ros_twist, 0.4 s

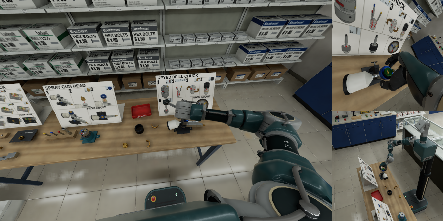R 487 -183 147, 0 0 -100, 74 -67 0, 54, tips 15 12 124, 24 81 125, 7 81 126, -10 40 66, -21 39 60. Base. Head -8 52. Camera 128 -15 710, 61 -8 -79, -14 -99 0

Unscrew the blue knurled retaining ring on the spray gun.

twist: {linear: {x: 0.001, y: 0.000, z: 0.000}, angular: {x: 0.01, y: 0.00, z: 0.05}}
gripper: {position: 0.029}
thumb: {thumb_x: 0.003, thumb_y: 0.051, thumb_z: -0.007}
index: {index_x: -0.003, index_y: -0.030, index_z: -0.002}
middle: {middle_x: 0.000, middle_y: -0.031, middle_z: -0.005}
ring: {ring_x: 0.000, ring_y: 0.000, ring_z: -0.005}
little: {little_x: -0.001, little_y: 0.002, little_z: -0.005}
cmd_vel: {linear: {x: 0.000, y: 0.000}, angular: {z: 0.000}}
head: {pan: 0.00, tilt: 0.00}
